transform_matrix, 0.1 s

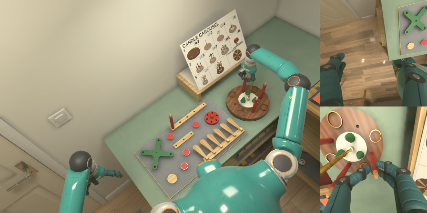R 572 -472 150, 10 -5 -99, 98 19 9, 9, tips 0 -14 145, 12 13 147, -12 12 147. L 270 418 314, 1 1 -100, 0 -100 -1, 126, tips 0 75 145, 12 -74 147, -12 -74 147. Base. Camera -161 193 1286, 56 -11 -82, -38 -92 -14
right matrix: -0.182 0.978 0.100 0.572 0.981 0.188 -0.054 -0.472 -0.072 0.088 -0.994 0.150; gripper: 0.009; thumb: 0.000 -0.014 0.145; index: 0.012 0.013 0.147; middle: -0.012 0.012 0.147
left matrix: 1.000 0.000 0.007 0.270 0.000 -1.000 0.007 0.418 0.007 -0.007 -1.000 0.314; gripper: 0.126; thumb: 0.000 0.075 0.145; index: 0.012 -0.074 0.147; middle: -0.012 -0.074 0.147
base: 0.000 0.000 0.000

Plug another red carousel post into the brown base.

right matrix: -0.183 0.978 0.101 0.572 0.981 0.189 -0.054 -0.472 -0.072 0.089 -0.993 0.143; gripper: 0.000; thumb: 0.000 -0.011 0.147; index: 0.012 0.010 0.147; middle: -0.012 0.011 0.145
